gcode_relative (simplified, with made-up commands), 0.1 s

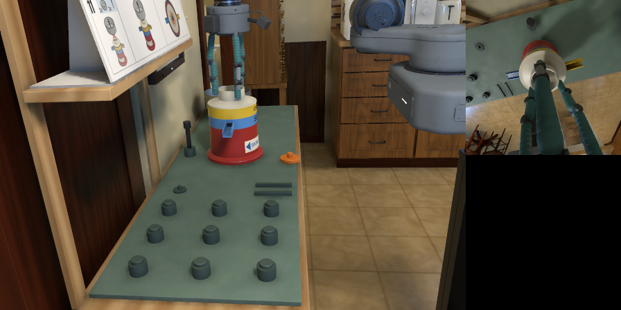R 522 -101 187, 2 0 -100, 50 -87 1, 64. Camera 374 932 434, 14 -92 -38, -99 -12 -6

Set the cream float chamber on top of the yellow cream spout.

G91 G1 X0.4 Y-0.1 Z0.2 A0.0 B0.0 C0.0 S77.5
